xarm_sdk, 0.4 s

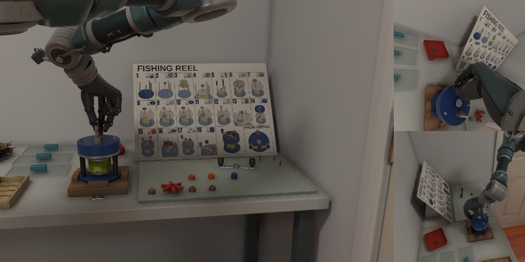R 546 -211 136, 0 1 -100, 84 -54 -1, 3, tips 13 38 125, 21 57 126, 3 55 126, -10 40 66, -21 40 59. Base. Camera -369 -321 361, 96 -14 -26, -14 -99 1
arm.set_servo_cartesian([545.6, -210.9, 136.1, -179.6, -0.3, 57.2])
arm.set_gripper_position(30)
arm.move_thumb(12.6, 37.8, 124.6)
arm.move_index(21.2, 56.8, 125.6)
arm.move_middle(3.4, 55.5, 126.0)
arm.move_ring(-9.8, 40.2, 65.9)
arm.move_little(-21.1, 39.6, 59.1)
base.move(0.0, 0.0, 0.0)

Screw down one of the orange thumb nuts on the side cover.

arm.set_servo_cartesian([546.7, -213.3, 133.0, -180.2, -0.3, -0.1])
arm.set_gripper_position(21)
arm.move_thumb(17.1, 38.7, 124.2)
arm.move_index(20.8, 56.9, 125.6)
arm.move_middle(4.7, 55.2, 124.7)
arm.move_ring(-9.9, 40.2, 65.2)
arm.move_little(-20.9, 39.6, 59.1)
base.move(0.1, 0.0, 0.0)
